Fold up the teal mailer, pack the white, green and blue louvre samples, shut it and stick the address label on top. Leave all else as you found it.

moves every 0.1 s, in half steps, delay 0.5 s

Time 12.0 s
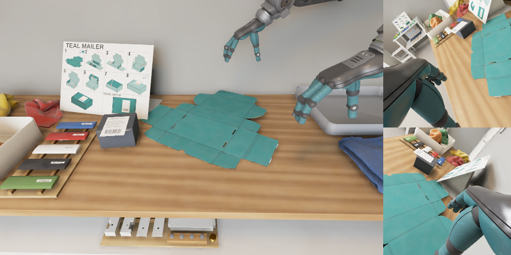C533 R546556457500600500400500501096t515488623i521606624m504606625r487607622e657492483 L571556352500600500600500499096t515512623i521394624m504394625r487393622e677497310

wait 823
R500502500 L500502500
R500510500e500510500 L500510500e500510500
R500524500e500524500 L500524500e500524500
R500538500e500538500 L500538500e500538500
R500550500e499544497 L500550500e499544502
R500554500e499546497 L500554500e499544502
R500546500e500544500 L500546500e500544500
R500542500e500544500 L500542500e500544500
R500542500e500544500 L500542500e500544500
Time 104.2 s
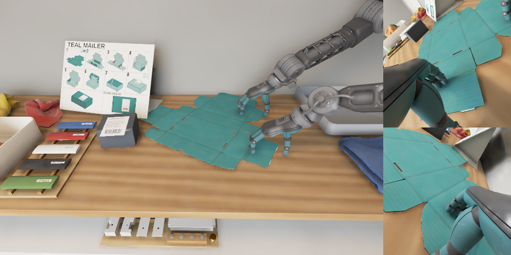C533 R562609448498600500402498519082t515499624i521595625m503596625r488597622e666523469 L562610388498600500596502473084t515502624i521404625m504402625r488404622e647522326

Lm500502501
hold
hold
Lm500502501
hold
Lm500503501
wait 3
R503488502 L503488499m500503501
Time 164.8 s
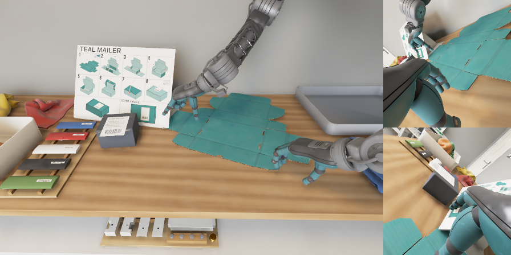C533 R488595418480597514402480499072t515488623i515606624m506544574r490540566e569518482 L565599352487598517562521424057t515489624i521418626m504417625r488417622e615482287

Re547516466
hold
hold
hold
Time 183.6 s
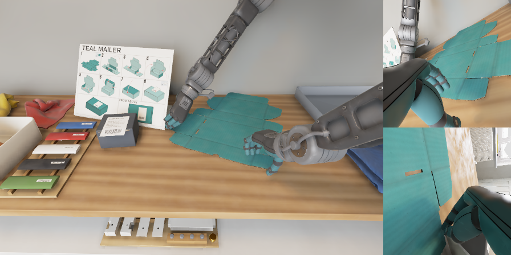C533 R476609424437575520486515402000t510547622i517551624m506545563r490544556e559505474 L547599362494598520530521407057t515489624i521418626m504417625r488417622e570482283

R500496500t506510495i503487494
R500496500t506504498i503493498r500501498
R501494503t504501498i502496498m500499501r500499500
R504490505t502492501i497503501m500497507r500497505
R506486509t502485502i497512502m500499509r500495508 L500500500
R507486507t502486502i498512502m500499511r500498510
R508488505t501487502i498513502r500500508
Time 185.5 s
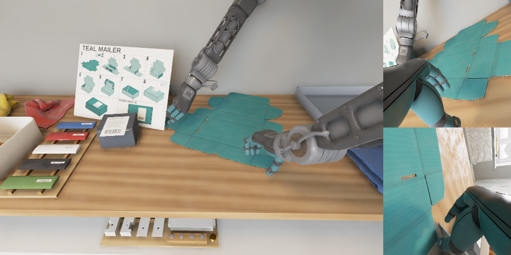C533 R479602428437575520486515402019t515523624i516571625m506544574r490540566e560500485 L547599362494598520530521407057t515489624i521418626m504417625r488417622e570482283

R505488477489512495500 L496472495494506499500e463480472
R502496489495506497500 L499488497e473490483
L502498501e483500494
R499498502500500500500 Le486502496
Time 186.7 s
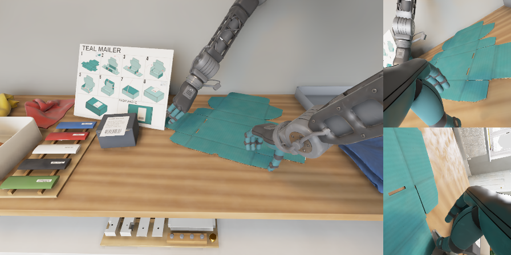C533 R480600424441579520480509403019t515524625i515571625m506544574r490540566e560500485 L547594361495599517527517405059t515490624i521416626m504416625r488416622e560478277

Le471504494
Le465504495
Le458504495
Le453508497
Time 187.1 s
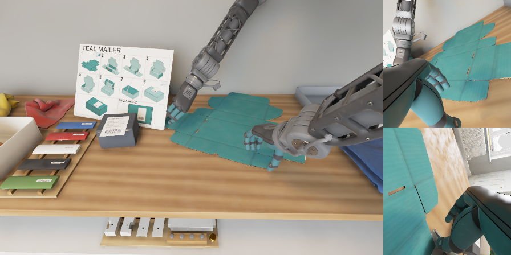C533 R480600424441579520480509403019t515524625i515571625m506544574r490540566e560500485 L547594361495599517527517405059t515490624i521416626m504416625r488416622e556479276

Le447508498
Le442508499
Le438510501
Le436510505
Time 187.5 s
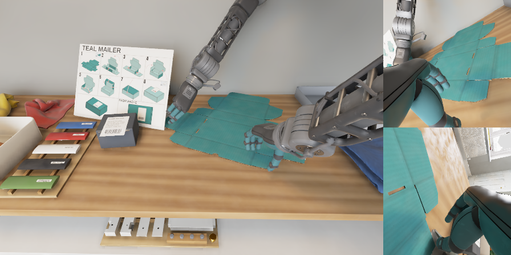C533 R480600424441579520480509403019t515524625i515571625m506544574r490540566e560500485 L547594361495598517527517405059t515490624i521416626m504416625r488416622e548480275

Le435510509
Le439510511
R503496492497504498500 L497488498496504500500t500502500i500498500m500498500r500497500e444498507
R509486475487514494500 L494456494489510498500e448470493
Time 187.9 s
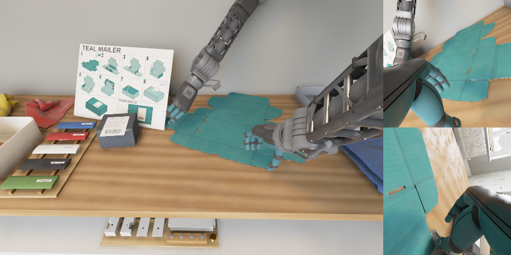C533 R480600424441578520480509403019t515524625i515571625m506544574r490540566e560500485 L547594361495598517527517405059t515490624i521416626m504416625r488416622e537482275

R515478457479522489500 L493428493483516497500t500504500i500496500m500496500r500496500e443446486
R517476450475526487500 L494420494482520496500
R517474454477528488500 L493426496483518497500t500503500i500497500m500497500r500497500
R520476461477530488500 L495442497488514497500
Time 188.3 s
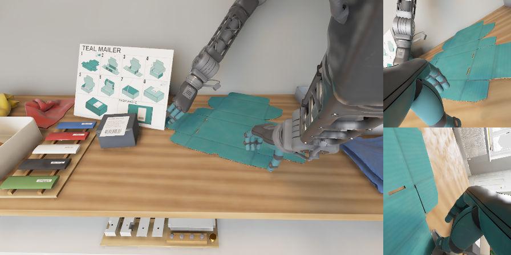C533 R481600423442579520479508403019t515524625i515571625m506544574r490540566e560500485 L547593361495599516526516405060t515491624i521416626m504416625r488415622e524483277

R525476464477530488500 L498462496492510497500r500499500
R531478470480530490500 L498482499
R534478479482532491500t500499500i500501500
R538480484483534494500
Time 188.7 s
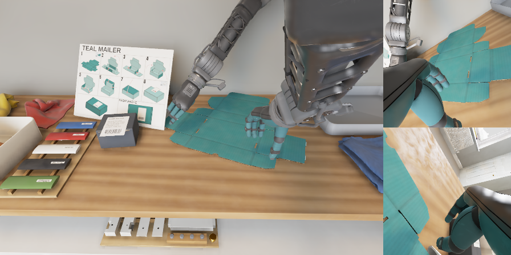C533 R484595414452586516462495408019t515524625i515571625m506544574r490540566e564503485 L545578359499600504514504401067t515494624i521412626m504412625r488411622e511472275

R541480490484534495500e569534491
R544482497487534494500
R547480503487536494500t501499500i500501500
R551482508489536495500
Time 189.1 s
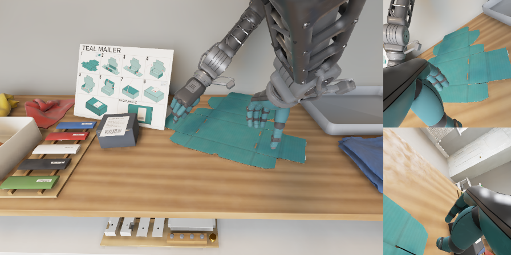C533 R491591407462592512441486420019t515523625i515571625m506544574r490540566e574510483 L545573359500600500510500401069t515495624i521411626m504411625r488410622e507468275

R555484510492536495500t500498500i500502500
R553484514492536495500i500501500
R553484514492538495500t500498500i500501500
R554484512492538495500
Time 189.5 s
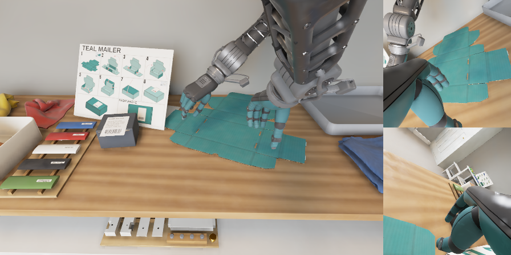C533 R500587406469594510423481440020t515523625i515572625m506544574r490540566e589516481 L545573359500600500510500401069t515495624i521411626m504411625r488410622e507468275

R553482509492536495500t500498500i500501500e560504483
R554482512492536495500t500499500e556502485
R553482514490536496500t500498500i500501500e556500483
R554484512492538495500t500499500e557498481
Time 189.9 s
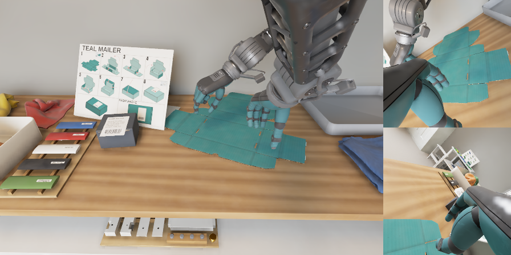C533 R512583409475596511409481464023t515521625i515574626m506544574r490540566e605520478 L545573359500600500510500401069t515495624i521411626m504411625r488410622e507468275

R554484512492538495500t500498500i500501500
R553484514492536495500t500499500i500501500
R554484515492536495500t500498500i500502500
R553484514492536495500t500499500
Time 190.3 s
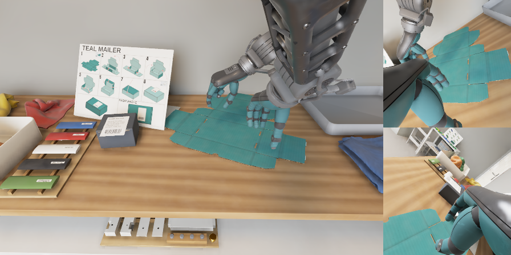C533 R523579411482598510402483491025t515519625i515574626m506544574r490540566e618520474 L545573359500600501510501401069t515495624i521411626m504411625r488410622e507468275

R550484510492534495500t500499500
R543486510493530496500
R532490508495522497500
R516496505
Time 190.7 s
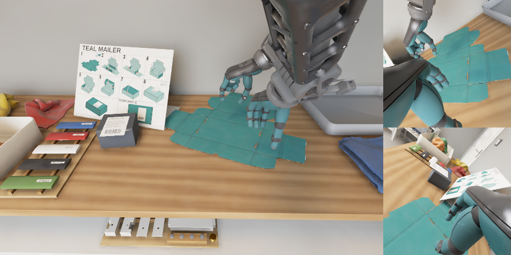C533 R535576414488599507403487518027t515518625i515576626m506544574r490540566e629519470 L545573359500600500510500401069t515495624i521411626m504411625r488410622e507468275

R503498502501504498500 L500500500
hold
R498500499500500500500
L502500501 B501500498
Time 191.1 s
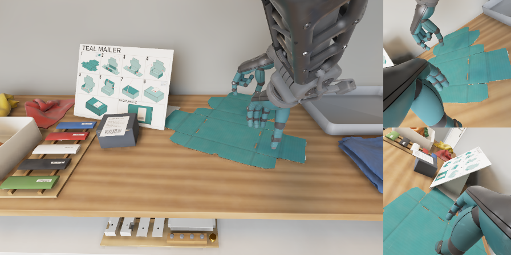C533 R544573416492600503408491539028t515517625i515577626m506544574r490540566e638517467 L545573359500600500510500401069t515495624i521411626m504411625r488410622e507468275

B503501492
L499500502 B506504482
B510507471
R498500499 B514510460
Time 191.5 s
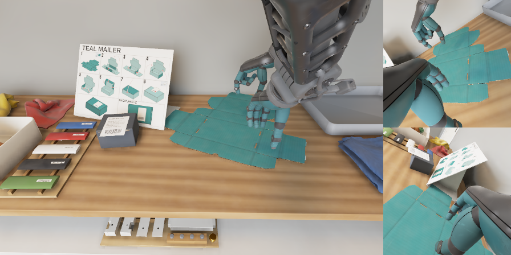C533 R545573416492600504409491541028t515517625i515577626m506544574r490540566e638517466 L545573359500600500510500401069t515495624i521411626m504411625r488410622e507468275

B518513450
B521516442
B523519434
B524522428
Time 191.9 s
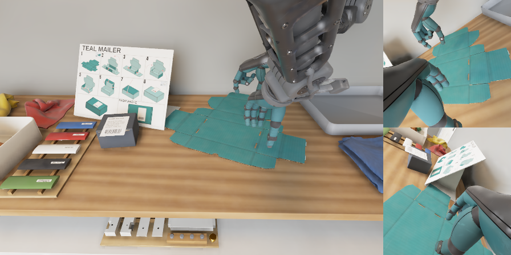C533 R543573418492600504411491545028t515517625i515577626m506544574r490540566e639517464 L541573361500600500505500400069t515495624i521411626m504411625r488410622e499468279

B524524423
B524527420
B523530418
B521531418
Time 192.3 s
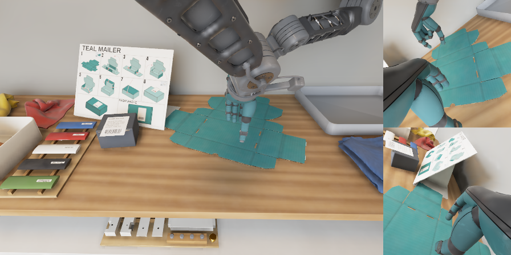C533 R537573424493600505420491559028t515517625i515577626m506544574r490540566e639517453 L525573368500600500489500401069t515495624i521411626m504411625r488410622e471468294

B519531419
B517531422
B514531426
B510529432
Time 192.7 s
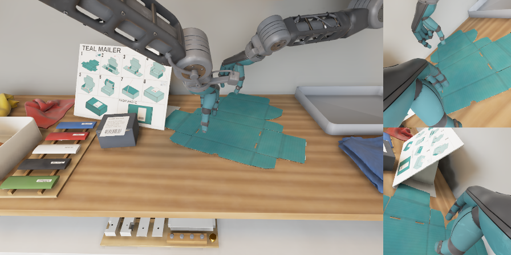C533 R530573430494600506435492576028t515517625i515577626m506544574r490540566e636517435 L506573378500600500466500406069t515495624i521411626m504411625r488410622e435468319

B508525439
B506521447
B504518456
B503514466
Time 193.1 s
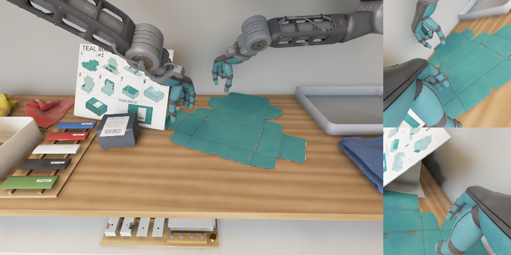C533 R524573434496600508455491589028t515517625i515577626m506544574r490540566e628517415 L488573390500600500446500416069t515495624i521411626m504411625r488410622e406468348

B502510477
B500505488
hold
hold
